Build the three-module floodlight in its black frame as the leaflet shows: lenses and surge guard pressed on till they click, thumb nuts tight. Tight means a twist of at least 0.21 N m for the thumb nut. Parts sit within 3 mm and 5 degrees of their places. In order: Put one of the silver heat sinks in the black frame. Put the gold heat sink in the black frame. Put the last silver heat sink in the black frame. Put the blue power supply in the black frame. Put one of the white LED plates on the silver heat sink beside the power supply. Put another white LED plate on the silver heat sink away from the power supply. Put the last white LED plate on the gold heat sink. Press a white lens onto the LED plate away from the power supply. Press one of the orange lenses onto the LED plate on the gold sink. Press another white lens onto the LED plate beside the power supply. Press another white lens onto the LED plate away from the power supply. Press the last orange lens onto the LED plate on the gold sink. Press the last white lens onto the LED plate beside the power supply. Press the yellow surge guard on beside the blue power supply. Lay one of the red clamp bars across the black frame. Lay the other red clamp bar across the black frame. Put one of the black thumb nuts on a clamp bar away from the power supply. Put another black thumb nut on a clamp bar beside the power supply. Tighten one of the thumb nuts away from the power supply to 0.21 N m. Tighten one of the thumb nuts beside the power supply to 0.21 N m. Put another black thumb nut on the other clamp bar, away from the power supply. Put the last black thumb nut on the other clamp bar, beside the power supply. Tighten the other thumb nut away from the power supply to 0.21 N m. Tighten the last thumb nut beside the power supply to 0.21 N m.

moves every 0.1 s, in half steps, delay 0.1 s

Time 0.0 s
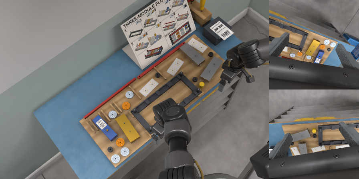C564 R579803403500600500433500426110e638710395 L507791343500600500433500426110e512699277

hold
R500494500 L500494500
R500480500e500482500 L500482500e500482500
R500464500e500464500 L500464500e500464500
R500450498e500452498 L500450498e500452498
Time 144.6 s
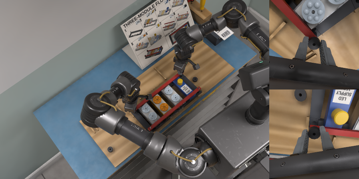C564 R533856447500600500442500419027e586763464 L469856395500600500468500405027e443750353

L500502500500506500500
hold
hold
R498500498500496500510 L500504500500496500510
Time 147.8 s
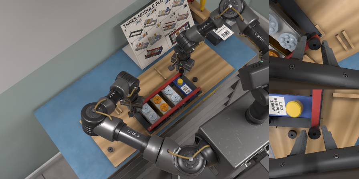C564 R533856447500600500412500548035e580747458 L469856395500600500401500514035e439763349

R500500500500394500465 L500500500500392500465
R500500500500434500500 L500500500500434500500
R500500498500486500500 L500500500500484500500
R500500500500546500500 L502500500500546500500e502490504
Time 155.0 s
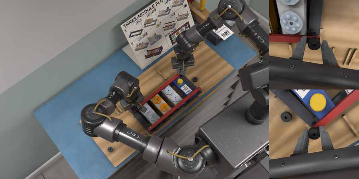C564 R533856447500600500400500493026e580747458 L469856395500600500409500458035e439765348

R500500500500618500500 L500500500500616500500
R500500500500618500500 L500500500500618500500
R500500500500618500500 L500500500500618500500
R502500500500618500500 L500500500500618500500e507482509
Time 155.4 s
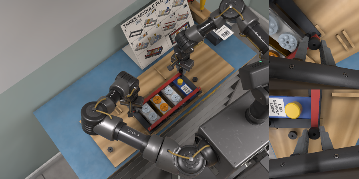C564 R533856447500600500426500567026e582752460 L469856395500600500406500535027e440762349

R502500500500616502500 L500500500500616500500
R502500500500616502500e511520509 L500500500500616500500
R502500498500618500500 L500500500500618500500
R502500498500618498500 L500500500500618500500
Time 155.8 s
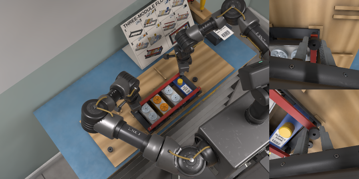C564 R533856447499600500500500600026e585758463 L469856395500600500463500593027e440758350

R502500498500618500500 L500500500500618500500
R502500498498616500500e502512504 L500500500500616500500e509482509
R502500496498618500500e502502502 L500500500500618500500
R502500496498616500500e502502502 L500500500500616500500
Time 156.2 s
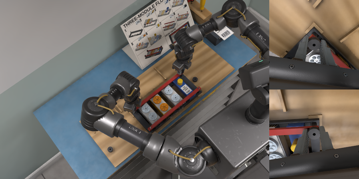C564 R533856447500600501574500568025e586762463 L469856395500600500543500590027e441755351

R502500496498618500500e502500502 L500500500500618500500
R500500496498618500500 L500500500500618500500
R500500496500616500500e498498500 L500500500500618500500e498500498
R500500496500616500500e498496500 L500500500500616500500
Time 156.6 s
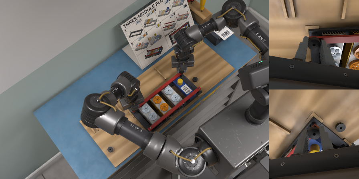C564 R533856447500600501600500492025e586762463 L469857395500600500596500530027e443752353

R500500496500618500500e500496502 L500500500500618500500
R500500496500618502500e500502500 L500500500500618500500e500500500
R500500496500616502500e500502500 L500500500500618500500e495508494
R498500496500618500500e500500502 L500500500500618500500
